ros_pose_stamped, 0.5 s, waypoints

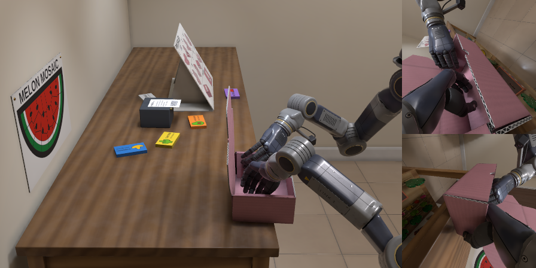R 554 -109 819, 78 -8 -62, 7 100 -5, 18, tips 15 34 123, 20 69 125, 4 64 125, -12 63 122, -28 65 110. L 550 40 799, 42 -4 -91, 4 100 -2, 30, tips 15 -25 124, 21 -71 125, 5 -69 125, -13 -70 121, -27 -71 109. Base. Camera 680 1061 1464, 1 -91 -42, -100 -1 -1
right_pose: {position: {x: 0.5540, y: -0.1092, z: 0.8188}, orientation: {x: 0.021, y: 0.900, z: -0.037, w: 0.433}}
right_gripper: {position: 0.0175}
right_thumb: {thumb_x: 0.0146, thumb_y: 0.0342, thumb_z: 0.1229}
right_index: {index_x: 0.0203, index_y: 0.0689, index_z: 0.1250}
right_middle: {middle_x: 0.0042, middle_y: 0.0645, middle_z: 0.1248}
right_ring: {ring_x: -0.0121, ring_y: 0.0626, ring_z: 0.1216}
right_little: {little_x: -0.0280, little_y: 0.0649, little_z: 0.1095}
left_pose: {position: {x: 0.5499, y: 0.0396, z: 0.7995}, orientation: {x: 0.018, y: 0.977, z: -0.016, w: 0.213}}
left_gripper: {position: 0.0299}
left_thumb: {thumb_x: 0.0152, thumb_y: -0.0247, thumb_z: 0.1241}
left_index: {index_x: 0.0210, index_y: -0.0707, index_z: 0.1253}
left_middle: {middle_x: 0.0046, middle_y: -0.0686, middle_z: 0.1252}
left_ring: {ring_x: -0.0127, ring_y: -0.0698, ring_z: 0.1213}
left_little: {little_x: -0.0274, little_y: -0.0713, little_z: 0.1090}
base: {forward: 0.0000, left: 0.0000, turn_left: 0.000}

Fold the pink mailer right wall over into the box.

right_pose: {position: {x: 0.5549, y: -0.1115, z: 0.8209}, orientation: {x: 0.021, y: 0.902, z: -0.039, w: 0.429}}
right_gripper: {position: 0.0018}
right_thumb: {thumb_x: 0.0183, thumb_y: 0.0557, thumb_z: 0.1151}
right_index: {index_x: 0.0204, index_y: 0.0530, index_z: 0.1202}
right_middle: {middle_x: 0.0044, middle_y: 0.0526, middle_z: 0.1201}
right_ring: {ring_x: -0.0121, ring_y: 0.0606, ring_z: 0.1216}
right_little: {little_x: -0.0280, little_y: 0.0629, little_z: 0.1095}
left_pose: {position: {x: 0.5500, y: 0.0394, z: 0.7890}, orientation: {x: 0.021, y: 0.978, z: -0.005, w: 0.208}}
left_gripper: {position: 0.0336}
left_thumb: {thumb_x: 0.0145, thumb_y: -0.0246, thumb_z: 0.1241}
left_index: {index_x: 0.0229, index_y: -0.0777, index_z: 0.1273}
left_middle: {middle_x: 0.0046, middle_y: -0.0688, middle_z: 0.1253}
left_ring: {ring_x: -0.0127, ring_y: -0.0704, ring_z: 0.1212}
left_little: {little_x: -0.0271, little_y: -0.0714, little_z: 0.1089}
base: {forward: 0.0000, left: -0.0002, turn_left: 0.000}
